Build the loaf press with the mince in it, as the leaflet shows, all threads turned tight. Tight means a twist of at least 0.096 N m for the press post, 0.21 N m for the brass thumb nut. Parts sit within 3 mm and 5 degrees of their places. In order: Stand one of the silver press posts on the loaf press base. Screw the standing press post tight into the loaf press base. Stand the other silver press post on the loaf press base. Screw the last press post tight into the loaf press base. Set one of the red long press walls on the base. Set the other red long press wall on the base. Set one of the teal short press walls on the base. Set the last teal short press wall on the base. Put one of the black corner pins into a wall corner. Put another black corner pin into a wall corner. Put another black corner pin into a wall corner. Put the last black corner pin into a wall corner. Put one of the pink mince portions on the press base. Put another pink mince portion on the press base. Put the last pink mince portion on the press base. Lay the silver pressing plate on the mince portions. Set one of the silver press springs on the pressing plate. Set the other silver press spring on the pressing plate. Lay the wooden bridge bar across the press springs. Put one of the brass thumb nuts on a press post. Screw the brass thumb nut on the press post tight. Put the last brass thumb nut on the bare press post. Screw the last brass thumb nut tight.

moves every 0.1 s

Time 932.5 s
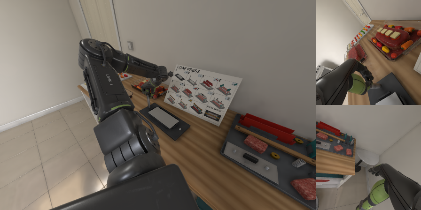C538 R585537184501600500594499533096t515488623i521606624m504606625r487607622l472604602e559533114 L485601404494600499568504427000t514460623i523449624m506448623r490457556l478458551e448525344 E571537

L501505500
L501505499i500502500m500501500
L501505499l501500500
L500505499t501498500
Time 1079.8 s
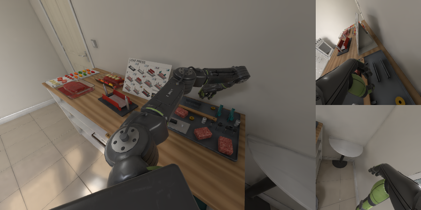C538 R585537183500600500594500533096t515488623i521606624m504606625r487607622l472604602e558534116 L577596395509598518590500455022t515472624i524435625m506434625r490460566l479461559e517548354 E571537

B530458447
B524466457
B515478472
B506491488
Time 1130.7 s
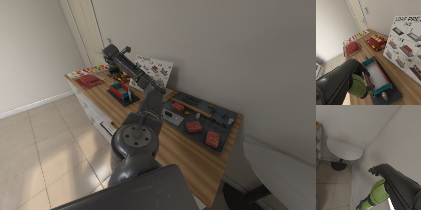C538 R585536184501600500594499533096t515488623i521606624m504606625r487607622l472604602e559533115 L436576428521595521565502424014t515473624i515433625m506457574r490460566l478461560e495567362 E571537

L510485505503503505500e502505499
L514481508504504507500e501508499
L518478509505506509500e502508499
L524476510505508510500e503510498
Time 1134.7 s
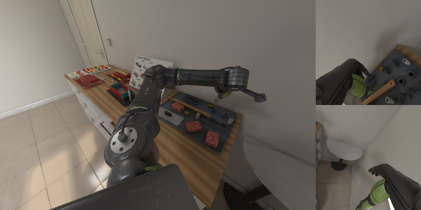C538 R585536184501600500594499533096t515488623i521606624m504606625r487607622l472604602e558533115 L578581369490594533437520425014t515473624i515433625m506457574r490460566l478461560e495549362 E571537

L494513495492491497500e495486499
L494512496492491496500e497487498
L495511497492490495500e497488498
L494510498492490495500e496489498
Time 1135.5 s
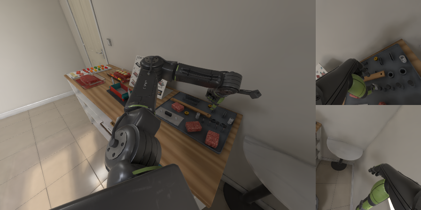C538 R585536184500600500594499533096t515488623i521606624m504606625r487607622l472604602e558533115 L573591366495599509463507407014t515473624i515433625m506457574r490460566l478461560e492539360 E571537

L493505501496492497500e496494499
L493504501496493497500e496495499
L494504501496493498500e496494499
L494503501497494498500e498495498
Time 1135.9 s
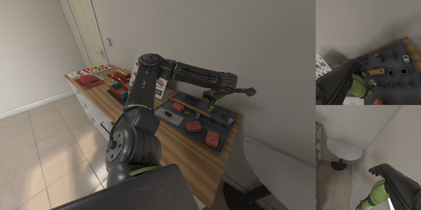C538 R585537184501600500594499533096t515488623i521606624m504606625r487607622l472604602e558533115 L570594367498600503474502403014t515473624i515433625m506457574r490460566l478461560e490537360 E571537

L496501501498495498500e498497499
L496501500498496499500e499498499
L497501500
hold
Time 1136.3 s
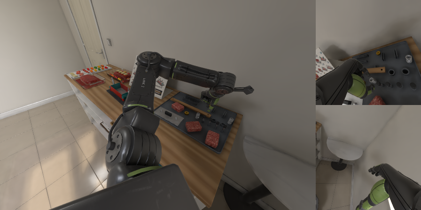C538 R585536184500600500594499533096t515488623i521606624m504606625r487607622l472604602e558533115 L569594367500600500480500402014t515473624i515433625m506457574r490460566l478461560e489536359 E571537

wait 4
L499499500
hold
hold
hold
L499506500500499500500
L499514500e503511503
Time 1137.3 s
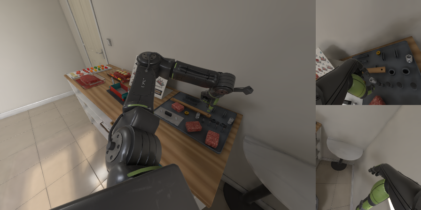C538 R585536184501600500594499533096t515488623i521606624m504606625r487607622l472604602e558533115 L569595367500600500480500402014t515473624i515433625m506457574r490460566l478461560e489536359 E571537

L499517499e500516505
L499516500e501515504
L499510500e500509502
hold
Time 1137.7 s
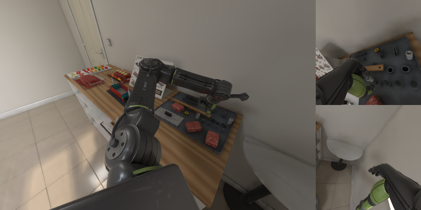C538 R585536184500600500594499533096t515488623i521606624m504606625r487607622l472604602e558533115 L569602367500600500480500402014t515473624i515433625m506457574r490460566l478461560e490542361 E571537

hold
hold
L499508500
L499517501500501500500t500495500i500504500e499513503
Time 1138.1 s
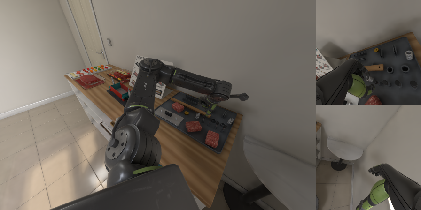C538 R585536184501600500594499533096t515488623i521606624m504606625r487607622l472604602e558533115 L569603367500600500480500402014t515473624i515433625m506457574r490460566l478461560e490542361 E571537

L498521502e500516503
L498518501t500495500e501514502
L499510500t500496500i500504500e501508501
Lt500496500i500504500e499505501
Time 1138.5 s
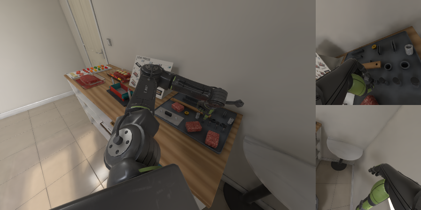C538 R585536184501600500594499533096t515488623i521606624m504606625r487607622l472604602e558533115 L568611368500600500480500402006t515468624i515437625m506457574r490460566l478461560e490548362 E571537

L500499499t500496500i500504500
Lt500496500i500504500
Lt501497499i501503499
Lt501492497i501509497m500500498r500500498l501500498
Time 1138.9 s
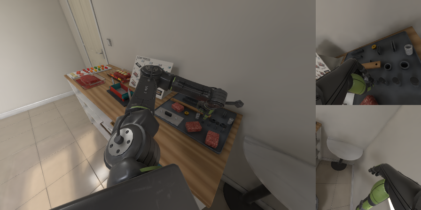C538 R585537184501600500594499533096t515488623i521606624m504606625r487607622l472604602e558533115 L569611368500600500480500402002t515465625i515439626m506457574r490460566l478461560e490549362 E571537

L499498500t501487495i502514495m500500497r500500497
L500490500t501486495m500500497l501499497
L500481500t501485495i502514495m500500497r500500497
L497474501m500500497r500500497l501500497
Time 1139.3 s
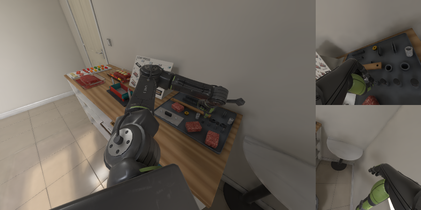C538 R585537184500600500594499533096t515488623i521606624m504606625r487607622l472604602e558533115 L569609368500600500479500402001t515464624i516441625m506456571r490460563l479460557e489548362 E571537

L492470504500501500500t502485495m500500497r500500497l500500498
L479473512500503500500m500500497r500500497l500500498
L466479520500505500500m500500497r500499497l500500498
L456485527500507500500
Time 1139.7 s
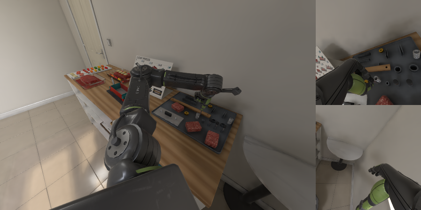C538 R585537184500600500594500533096t515488623i521606624m504606625r487607622l472604602e558533115 L560597373500600500475500403001t515464624i516441625m506456567r490460559l479460554e478551362 E571537

L450488530500508500500m500500497r500499498l500499498
L448490530500508500500i503515494m500500497r500499498l500499498
L450491530500508500500e456536484
L450493530500509501500t502484494m500499498r500499499l500499499e463537482
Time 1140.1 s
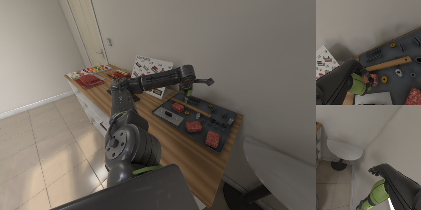C538 R585536184501600500594499533096t515488623i521606624m504606625r487607622l472604602e559533115 L539592386501600500464500407001t515464624i516441625m506456564r490459557l478459552e456565357 E571537

L450494530500509501500r499499499e469534481
L450494531501509501500e474528481
L449495531501508501500e480522483
L449495530500508501500e484518485
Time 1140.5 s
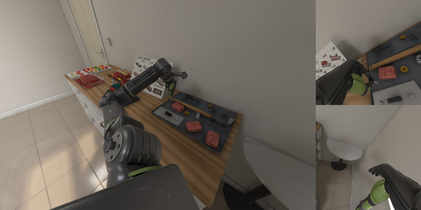C538 R585536184501600500594499533096t515488623i521606624m504606625r487607622l472604602e559533115 L517590399501600500452500412001t515464624i517441625m506455563r490458556l478458551e444578349 E571537

L450495530500509501500e489513489
L450495531500509501500e493507493
L450495530500508501500e496503496
L449495530500508501500e498500498
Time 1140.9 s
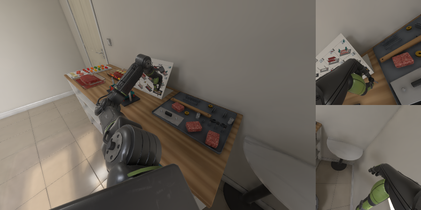C538 R585536184501600500594499533096t515488623i521606624m504606625r487607622l472604602e559533115 L498588411501600499442500418001t515464624i517441625m506455563r490458556l478458551e441581345 E571537

L450496530500509501500e502495503
L452496530501509501500
L454496528501508501500
L463497522500506501500
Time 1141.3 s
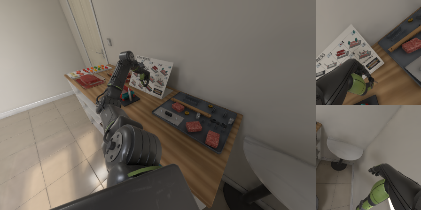C538 R585536184501600500594499533096t515488623i521606624m504606625r487607622l472604602e559533115 L476587424501600499432500426001t515464624i517441625m506455563r490458556l478458551e442577347 E571537

L473497516500505501500
L486497509
hold
hold
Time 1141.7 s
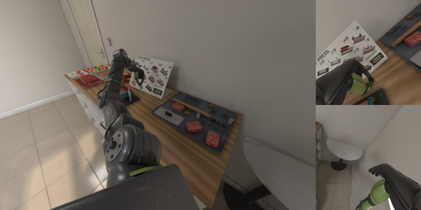C538 R585536184501600500594499533096t515488623i521606624m504606625r487607622l472604602e559533114 L466587430501600499428500430001t515464624i517441625m506455563r490458556l478458551e445573350 E571537

L502499499501500501500
hold
Lt503485495r500499500
hold
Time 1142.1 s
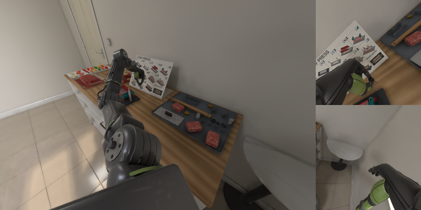C538 R585536184501600500594499533096t515488623i521606624m504606625r487607622l472604602e559533115 L466587430500600500428500430001t515464624i517441625m506455563r490458556l478458551e444573350 E571537

hold
L502498499
L503498499
hold
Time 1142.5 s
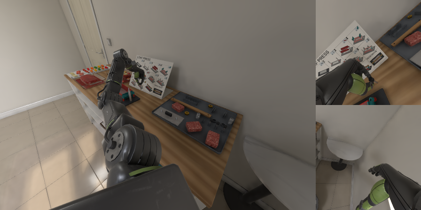C538 R585536184501600500594499533096t515488623i521606624m504606625r487607622l472604602e559533114 L466587430500600500428500430001t516464624i517441625m506455563r490457556l478458551e444573350 E571537

Lt501487496i501513496
Lt501492498i500508498r500500499
Lt501494498i500506498
Lm500500501 B498503500
